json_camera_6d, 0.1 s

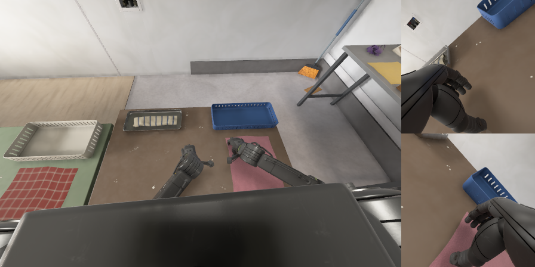R 159 83 688, 0 49 87, -19 -86 48, 52, tips 12 7 105, 18 72 106, 3 71 105, -11 72 102, -23 74 91. L -40 114 669, 0 49 87, 19 86 -48, 52, tips 13 -7 105, 18 -72 106, 3 -72 106, -11 -72 102, -23 -73 92. Base. Head -5 60. Camera 692, 0 -50 -87
{"right": {"position": [0.159, 0.083, 0.688], "rotation": [-0.983, 0.161, -0.091, -0.185, -0.858, 0.479], "gripper": 0.052, "thumb": [0.012, 0.007, 0.105], "index": [0.018, 0.072, 0.106], "middle": [0.003, 0.071, 0.105], "ring": [-0.011, 0.072, 0.102], "little": [-0.023, 0.074, 0.091]}, "left": {"position": [-0.040, 0.114, 0.669], "rotation": [0.982, -0.163, 0.094, 0.188, 0.859, -0.477], "gripper": 0.052, "thumb": [0.013, -0.007, 0.105], "index": [0.018, -0.072, 0.106], "middle": [0.003, -0.072, 0.106], "ring": [-0.011, -0.072, 0.102], "little": [-0.023, -0.073, 0.092]}, "base": [0.000, 0.000, 0.000], "head": [-0.083, 1.050]}

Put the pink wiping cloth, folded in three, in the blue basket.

{"right": {"position": [0.159, 0.082, 0.688], "rotation": [-0.983, 0.161, -0.092, -0.185, -0.858, 0.479], "gripper": 0.052, "thumb": [0.013, 0.007, 0.105], "index": [0.018, 0.071, 0.106], "middle": [0.003, 0.071, 0.105], "ring": [-0.011, 0.072, 0.102], "little": [-0.024, 0.073, 0.092]}, "left": {"position": [-0.040, 0.114, 0.669], "rotation": [0.982, -0.163, 0.094, 0.188, 0.859, -0.477], "gripper": 0.052, "thumb": [0.013, -0.007, 0.105], "index": [0.018, -0.071, 0.105], "middle": [0.003, -0.071, 0.106], "ring": [-0.011, -0.072, 0.102], "little": [-0.023, -0.073, 0.092]}, "base": [0.010, -0.052, -0.045], "head": [-0.082, 1.050]}
